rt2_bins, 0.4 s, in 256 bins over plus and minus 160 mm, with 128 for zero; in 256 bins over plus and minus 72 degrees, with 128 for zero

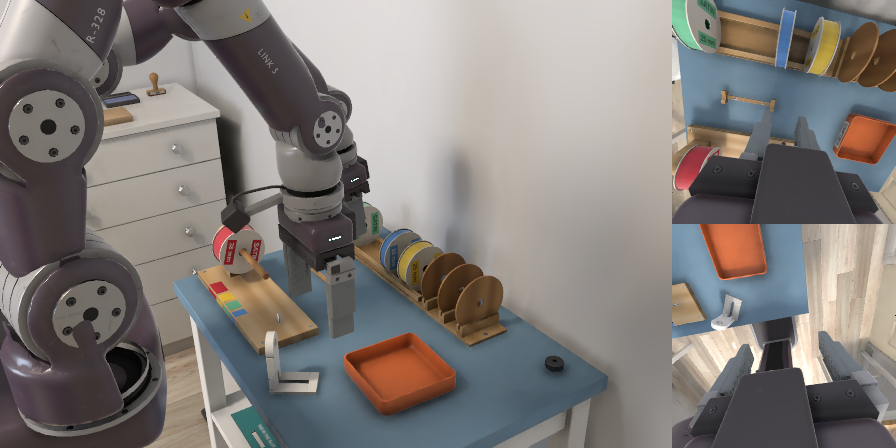R 329 -142 243, 0 0 -100, 0 -100 0, 94. L 560 185 153, 17 1 -99, 1 -100 -1, 35. Base. Camera 30 -762 681, 42 80 -44, 87 -49 -5

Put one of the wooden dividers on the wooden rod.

0 128 128 128 128 128 128 0 174 75 122 128 120 127 172 128 128 128
